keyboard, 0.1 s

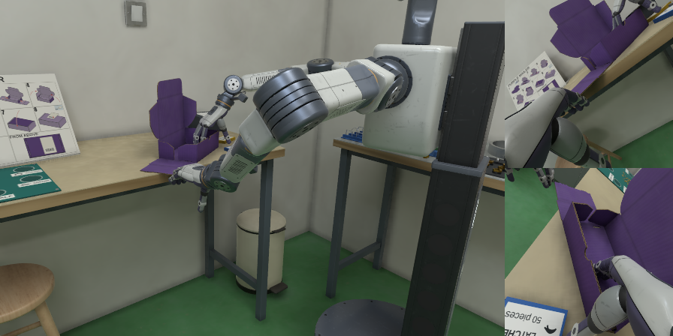R -128 343 1328, 10 99 7, -85 12 -52, 96, tips 16 -12 123, 21 105 124, 5 101 125, -12 107 122, -28 104 102. L -160 403 993, -33 87 38, 57 50 -65, 94, tips 15 8 124, 21 -101 125, 4 -101 125, -13 -102 122, -28 -101 104. Camera 1186, 1 31 95, 100 -3 0

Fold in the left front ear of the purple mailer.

R> middle 0 1 -1 L> f2 x1
